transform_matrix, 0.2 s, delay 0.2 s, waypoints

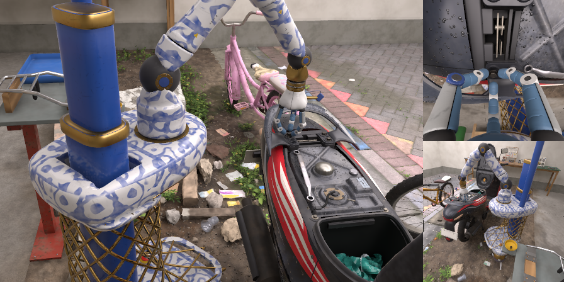R 436 -219 62, 0 0 -100, -94 -34 0, 21, tips 0 -19 146, 16 9 146, -16 9 146. Base. Camera -696 -799 705, 68 55 -49, 64 -77 3
matrix: 0.344 -0.939 -0.001 0.436 -0.939 -0.344 0.005 -0.219 -0.005 -0.001 -1.000 0.062; gripper: 0.021; thumb: 0.000 -0.019 0.146; index: 0.016 0.009 0.146; middle: -0.016 0.009 0.146
base: 0.000 0.000 0.000

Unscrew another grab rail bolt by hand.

matrix: -0.136 -0.991 -0.008 0.436 -0.991 0.136 0.004 -0.218 -0.003 0.009 -1.000 0.058; gripper: 0.020; thumb: 0.000 -0.018 0.146; index: 0.016 0.009 0.147
